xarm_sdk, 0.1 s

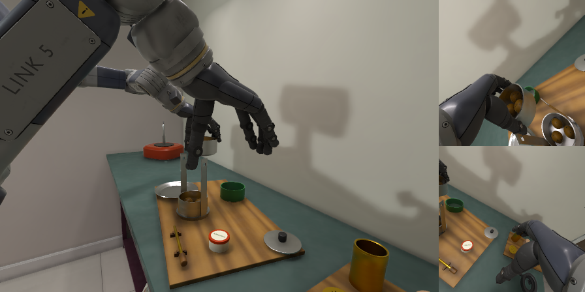R 517 -198 291, 11 21 -97, 95 26 16, 96, tips 15 -12 123, 21 106 124, 4 106 125, -13 107 122, -28 104 102. L 538 155 246, 17 18 -97, -96 -20 -21, 94, tips 15 8 124, 21 -103 125, 3 -100 126, -13 -97 122, -28 -96 107. Base. Camera 427 -509 360, 24 95 -18, 97 -24 2
right.set_servo_cartesian([516.8, -198.0, 290.7, 170.6, -9.7, 107.0])
right.set_gripper_position(850)
right.move_thumb(14.9, -12.0, 123.1)
right.move_index(21.1, 105.6, 124.2)
right.move_middle(3.9, 106.3, 125.3)
right.move_ring(-12.6, 106.7, 121.6)
right.move_little(-28.2, 104.4, 102.2)
left.set_servo_cartesian([538.4, 155.4, 246.4, -167.9, 7.8, -76.3])
left.set_gripper_position(834)
left.move_thumb(14.8, 7.8, 124.2)
left.move_index(21.1, -102.8, 125.2)
left.move_middle(3.2, -100.0, 125.9)
left.move_ring(-12.9, -97.4, 121.7)
left.move_little(-27.9, -96.1, 106.6)
base.move(0.0, 0.0, 0.0)

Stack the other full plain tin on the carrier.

right.set_servo_cartesian([516.4, -198.0, 291.0, 170.5, -9.7, 107.0])
left.set_servo_cartesian([535.2, 152.8, 241.4, -168.0, 7.8, -76.3])
left.set_gripper_position(704)
left.move_thumb(15.1, -16.6, 127.4)
left.move_index(19.8, -89.1, 128.2)
left.move_middle(3.8, -90.0, 125.9)
left.move_ring(-12.4, -95.4, 121.9)
base.move(-0.1, -0.2, 0.0)
